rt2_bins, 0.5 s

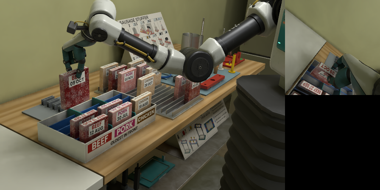R 644 -209 251, -2 1 -100, 71 -70 -2, 8, tips 15 30 124, 15 62 125, 7 45 63, -10 43 56, -22 42 51. Base. Camera 615 878 638, -16 -91 -39, -99 15 6

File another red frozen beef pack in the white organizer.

0 128 133 88 128 130 130 255 128 128 128 128 128 128 128 128 128 128 128 128 128 128 128 128 128 128
